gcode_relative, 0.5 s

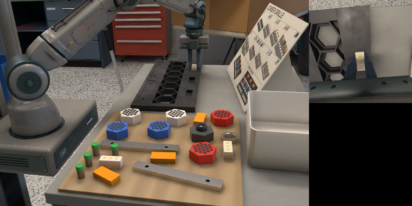R 494 490 865, 0 1 -100, 100 4 0, 19. Camera 625 -800 1276, -21 89 -41, 98 21 -5

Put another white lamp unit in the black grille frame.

G91 G1 X-0.9 Y-2.7 Z6.3 A0.0 B0.0 C0.0 S29.5
